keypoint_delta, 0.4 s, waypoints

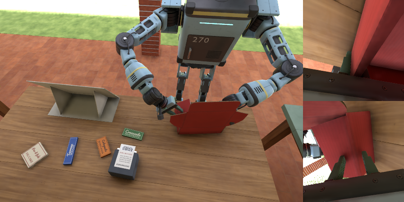R 144 772 521, 70 72 2, -71 70 -3, 42. L 392 844 559, -2 95 32, -100 -1 -3, 13. Base. Camera 867, 0 79 62, 100 0 0

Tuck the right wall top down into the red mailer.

R508501497481523499493501500 L501514496503496513503495513 B500500500
